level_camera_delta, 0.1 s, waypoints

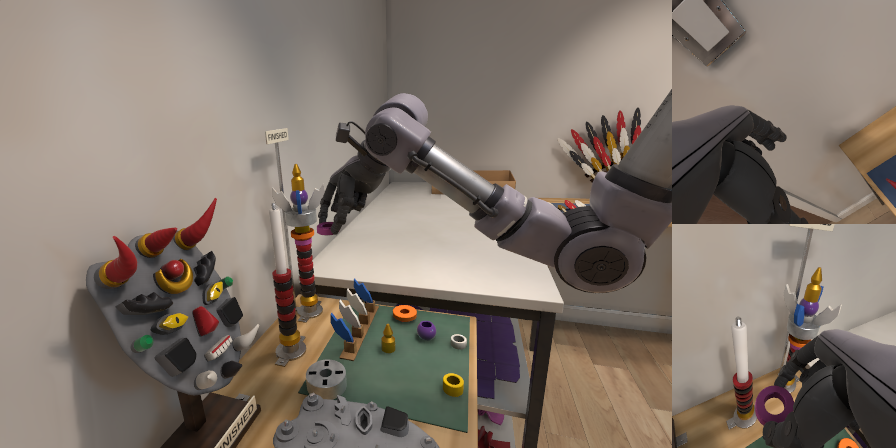R -23 201 634, -38 90 -19, -33 6 94, 22, tips 14 19 124, 22 69 125, 5 45 62, -12 42 56, -28 40 51. L -323 218 -53, 0 100 0, 94 0 -34, 96, tips 15 12 123, 26 -105 124, 5 -106 125, -16 -106 122, -40 -102 103. Base. Camera 500, -2 30 95, 100 6 0

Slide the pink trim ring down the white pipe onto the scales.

R448447522500502500485t502518497i499484495m500500500r500500500l500499501 L500500500 B500500500
